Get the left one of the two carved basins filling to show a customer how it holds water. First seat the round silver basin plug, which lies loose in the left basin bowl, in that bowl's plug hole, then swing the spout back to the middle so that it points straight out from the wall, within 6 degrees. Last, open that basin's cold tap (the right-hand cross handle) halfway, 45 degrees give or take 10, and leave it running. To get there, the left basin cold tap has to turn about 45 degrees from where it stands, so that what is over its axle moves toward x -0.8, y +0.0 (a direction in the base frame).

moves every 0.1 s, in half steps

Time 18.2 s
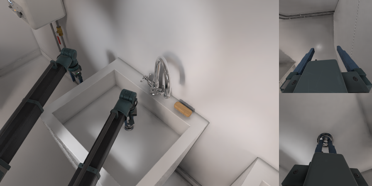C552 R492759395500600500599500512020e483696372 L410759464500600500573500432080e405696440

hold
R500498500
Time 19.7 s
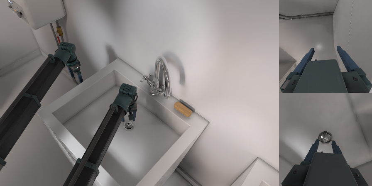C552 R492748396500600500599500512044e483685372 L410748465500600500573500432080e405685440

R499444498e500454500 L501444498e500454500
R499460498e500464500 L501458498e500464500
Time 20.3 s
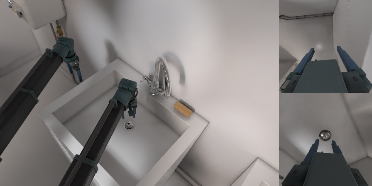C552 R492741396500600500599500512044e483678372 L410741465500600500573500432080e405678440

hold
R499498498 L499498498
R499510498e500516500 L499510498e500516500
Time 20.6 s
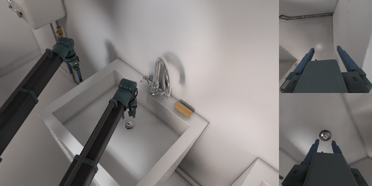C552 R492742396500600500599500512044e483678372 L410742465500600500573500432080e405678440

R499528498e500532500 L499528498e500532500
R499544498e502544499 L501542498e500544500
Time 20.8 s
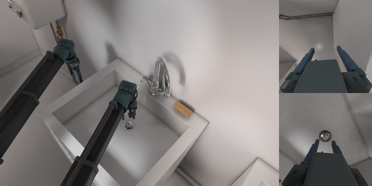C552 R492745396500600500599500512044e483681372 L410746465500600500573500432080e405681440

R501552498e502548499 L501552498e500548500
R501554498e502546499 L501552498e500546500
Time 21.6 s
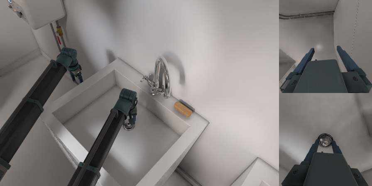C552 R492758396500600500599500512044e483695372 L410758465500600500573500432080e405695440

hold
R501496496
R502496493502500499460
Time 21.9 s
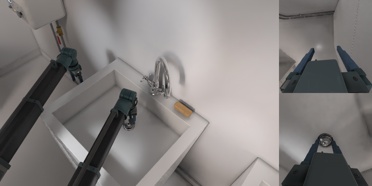C552 R493758395500600500599500512044e483695372 L410758465500600500573500432080e405695440

R502496493502500499460
R501496496500500500460
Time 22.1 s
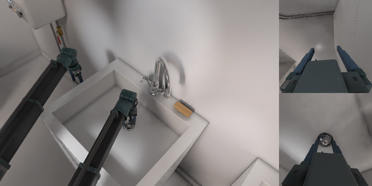C552 R493758395500600501599499512044e483695371 L410758465500600500573500432080e405695440

hold
hold
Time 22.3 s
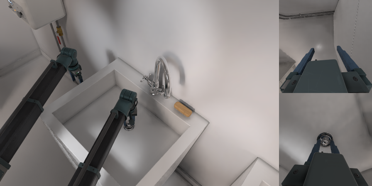C552 R493758395500600500599500512026e483695371 L410758465500600500573500432080e405695440

R499496498500500500467
hold
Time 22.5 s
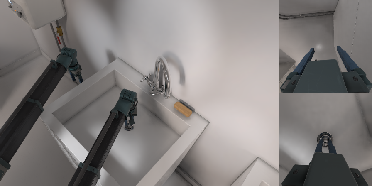C552 R493758395500600500599500512019e483695371 L410758465500600500573500432080e405695440

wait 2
R501496496
R500496494
R500496492
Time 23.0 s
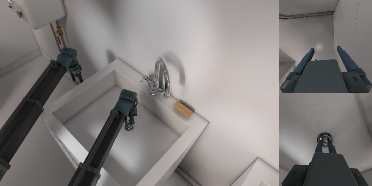C552 R493758395500600500599500512019e483695371 L410758465500600500573500432080e405695440

hold
hold
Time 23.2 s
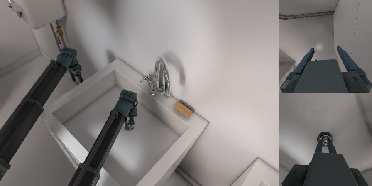C552 R493758394500600500599500512019e483695370 L410758465500600500573500432080e405695440

hold
R501496498500500500525
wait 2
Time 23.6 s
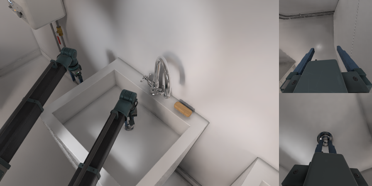C552 R493758394500600500599500512023e483695370 L410758465500600500573500432080e405695440

hold
hold
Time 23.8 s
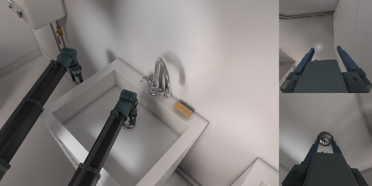C552 R493758394500600500599500512044e483695370 L410758465500600500573500432080e405695440

hold
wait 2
R499490498 L499490498
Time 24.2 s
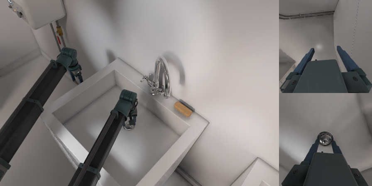C552 R493758394500600500599500512044e483695370 L410758465500600500573500432080e405695440

R499478498e502484499 L499478498e500484500
R499460498e502468499 L499460498e500468500
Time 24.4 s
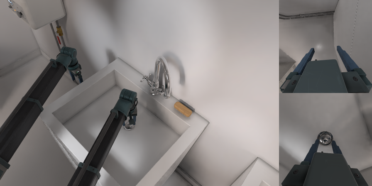C552 R493756394500600500599500512044e483694370 L410756465500600500573500432080e405694440

R499446498e502456499 L501444498e500456500
R499438498e502452499 L501436498e500452500
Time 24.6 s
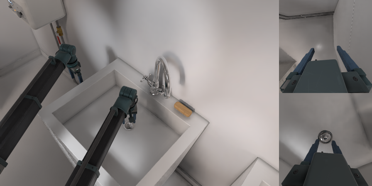C552 R493751394500600500599500512044e483689370 L410751465500600500573500432080e405689440

R499438498e502454499 L501436498e500454500
R499440498e502454499 L499440498e500454500
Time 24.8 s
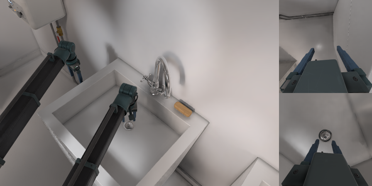C552 R493746394500600500599500512044e483684370 L410746465500600500573500432080e405684440

R499450498e502454499 L499448498e500454500
R501468498e502472499 Le500472500
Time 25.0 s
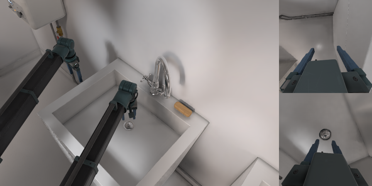C552 R493741394500600500599500512044e483679370 L410741465500600500573500432080e405679440

Re502492499 L499486498
hold
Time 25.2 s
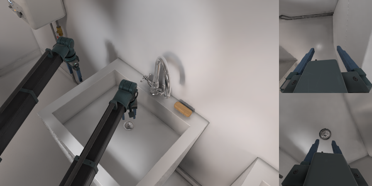C552 R493741394500600500599500512044e483678370 L410741465500600500573500432080e405678440

R499496498
hold
R499496498502500499520
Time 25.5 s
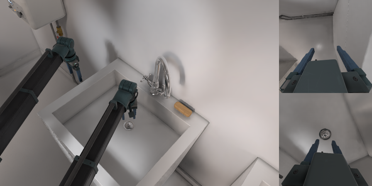C552 R493741394500600500599500512044e483678370 L410741465500600500573500432080e405678440

R506494500507500502500
R513494501514500505500
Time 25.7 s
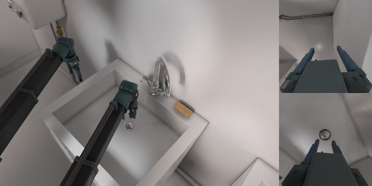C552 R494741394499600503599500512044e483678369 L410741465500600500573500432080e405678440

R523492502522498506500
R530486504531496508500
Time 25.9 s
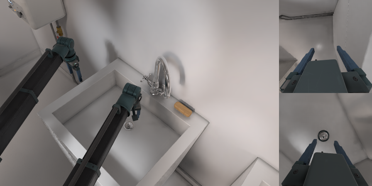C552 R496741395497599512599502513064e487678366 L410741465500600500573500432080e405678440

R535482507536496509500
R537476507538496509500
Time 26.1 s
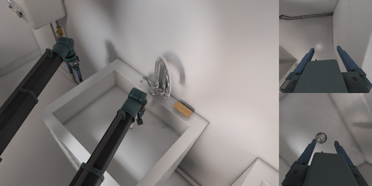C552 R500739396493597525599503514064e491678359 L410741465500600500573500432080e405678440

R536470505538498509500
R536464503538498509500
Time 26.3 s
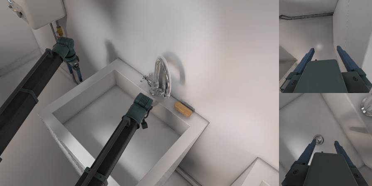C552 R504736397490592537599504516064e496678353 L410741465500600500573500432080e405678440

R538460502538498509500
R538454502538496509500
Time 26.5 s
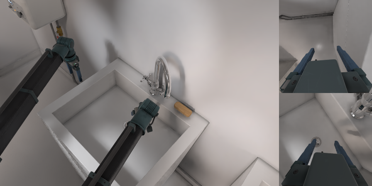C552 R508732397487586549598505517064e501678346 L410741465500600500573500432080e405678440

R538450502538496509500
R539444500538498509500
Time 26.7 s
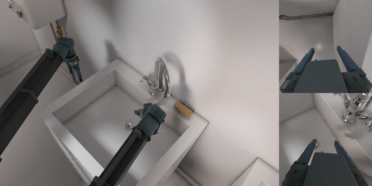C552 R512728397484579560598506520064e506678340 L410741465500600500573500432080e405678440

R539440500538498509500
R541436499538498509500
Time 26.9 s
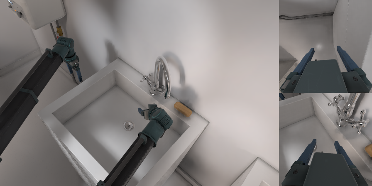C552 R516722398481569569598506521064e511678335 L410741465500600500573500432080e405678440

R542432501537498507500
R543428499539498506500
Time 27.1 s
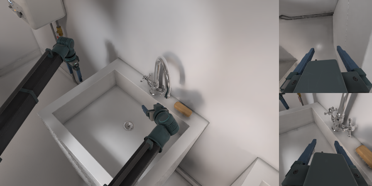C552 R520715398479559578597505523064e516678330 L410741465500600500573500432080e405678440

R541424499539498506500
R541422497538498509500
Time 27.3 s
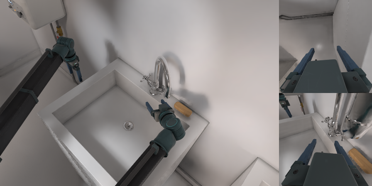C552 R525708398477547585597504524064e521678326 L410741465500600500573500432080e405678440

R538420494538498509500
R533418491539498506500
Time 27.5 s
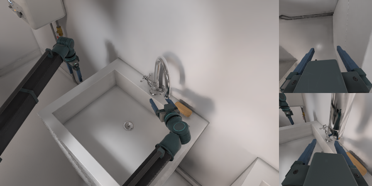C552 R529700397475535590597504525064e526678323 L410741465500600500573500432080e405678440

R526416489539498506500
R520414488537496507500
